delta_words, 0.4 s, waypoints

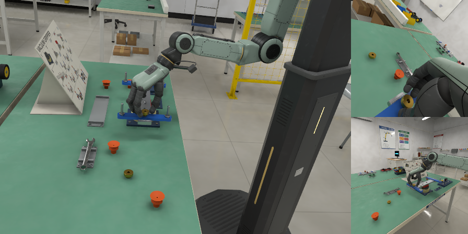R -46 513 958, -3 100 -2, -83 -4 -56, 34, tips 19 30 149, 31 83 150, 9 83 149, -13 48 79. Base. Camera 1432, 6 48 87, 99 -11 0

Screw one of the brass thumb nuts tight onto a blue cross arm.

R left 1 away 1 ccw 27 open 1t500499500i500501500m500500500r500500500 B500500500
